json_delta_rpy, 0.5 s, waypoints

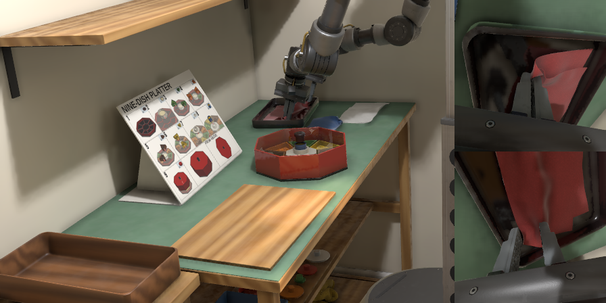R 594 -122 45, 27 10 -96, 90 33 29, 26. L 539 50 26, 30 3 -95, 90 34 29, 2. Base. Camera -984 1840 695, 68 -66 -31, -72 -69 -10

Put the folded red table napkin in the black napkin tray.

{"right": {"position": {"x": 26.0, "y": 4.1, "z": 19.8}, "rotation": {"roll": 0.6, "pitch": -1.0, "yaw": 1.7}, "grip": 0.05}, "left": {"position": {"x": -0.1, "y": 0.2, "z": -1.1}, "rotation": {"roll": 0.1, "pitch": 0.2, "yaw": 0.0}, "grip": 0.00}}
